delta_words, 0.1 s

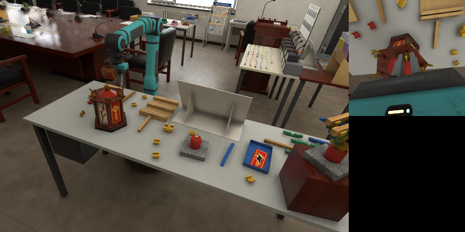R -279 503 1047, 0 100 0, 97 0 -26, 17. Camera 1518, 4 56 83, 100 -7 0

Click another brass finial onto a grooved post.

R down 14 close 17
